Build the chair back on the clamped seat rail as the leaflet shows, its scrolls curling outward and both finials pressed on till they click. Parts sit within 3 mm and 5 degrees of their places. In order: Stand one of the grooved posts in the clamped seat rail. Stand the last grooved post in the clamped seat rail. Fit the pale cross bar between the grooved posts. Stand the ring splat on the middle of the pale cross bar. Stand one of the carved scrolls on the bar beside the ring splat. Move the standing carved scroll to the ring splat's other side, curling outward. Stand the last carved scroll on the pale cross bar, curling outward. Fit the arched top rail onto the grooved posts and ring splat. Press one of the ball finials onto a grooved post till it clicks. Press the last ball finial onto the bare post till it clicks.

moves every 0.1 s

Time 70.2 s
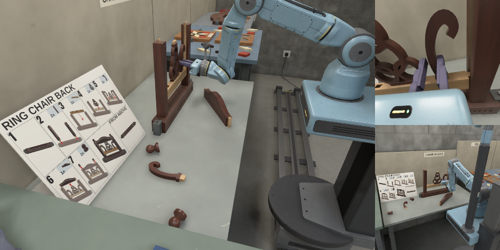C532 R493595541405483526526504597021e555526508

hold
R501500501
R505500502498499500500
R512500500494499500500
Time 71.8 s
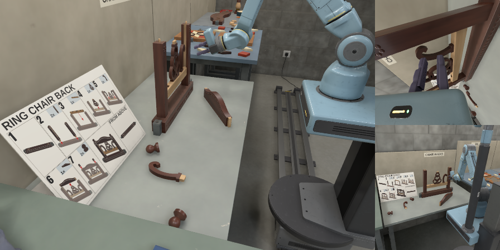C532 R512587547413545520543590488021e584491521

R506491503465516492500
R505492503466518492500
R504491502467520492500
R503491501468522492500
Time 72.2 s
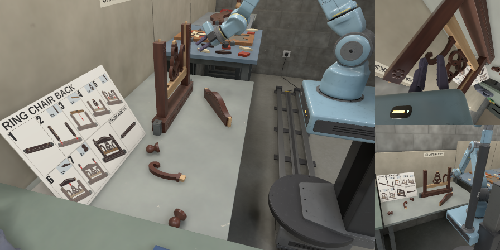C532 R514583548424564516541565436021e595484524

R501491500469524492500
R499491499470526492500
R496490499471529491500
R494491497473530490500
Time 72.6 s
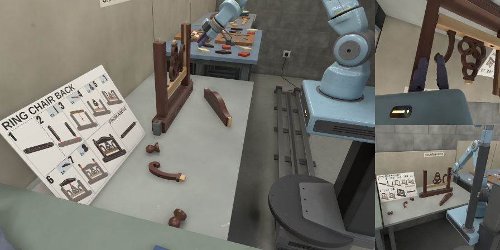C532 R513579548440579512513525404021e601482527

R491491495474531491500
R490491496476533491500
R489492496478535490500
R487493495480536490500
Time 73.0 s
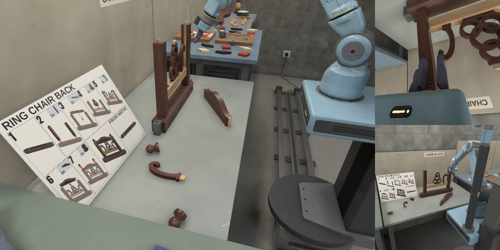C532 R508576546457590508465492407021e594482519

R486493495482537490500
R485493496484538490500
R485495496486540490500
R485496496488540490500
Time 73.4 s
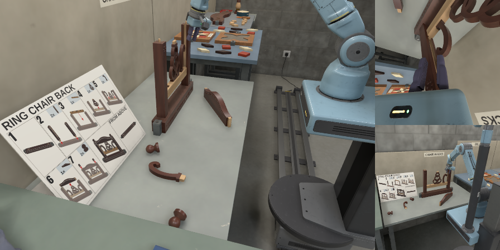C532 R502573544476597506418483446021e582488509

R484496496490540490500
R484498496492540491500
R484500496494540491500
R486503497496535492500
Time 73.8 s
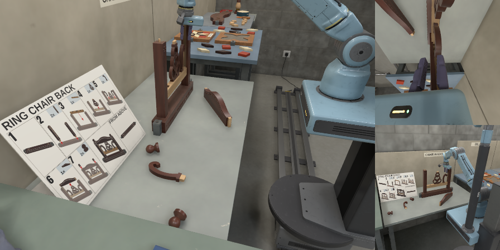C532 R495572542493600505400493503021e570499503

R489507498498527494500
R493510499499518496500
R496510500500510498500
R498508500500504499500
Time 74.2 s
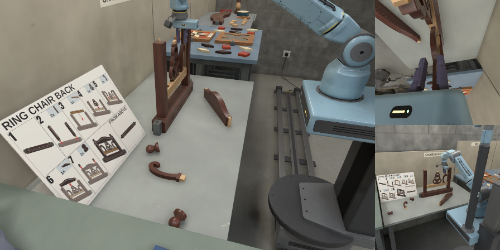C532 R492576542500600505404499527021e563508503

R500504500
hold
hold
R500501500
hold
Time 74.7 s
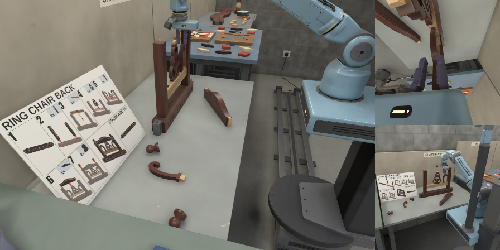C532 R492577542500600505404499526021e563508503

R500500500
hold
R500500500500500500514
R500500500
hold
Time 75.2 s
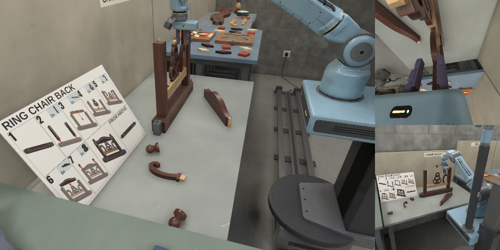C532 R492577542500600505404499526028e563508503

hold
R499505501
R497514502500501499500
R498519502499501498500
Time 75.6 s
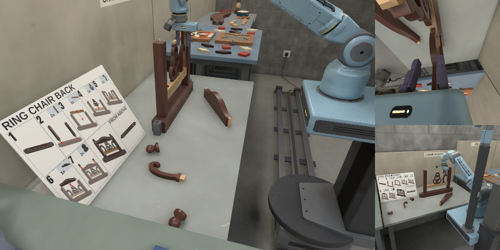C532 R491579542501600505404499527035e562510503

R501517501
R503511500
hold
hold
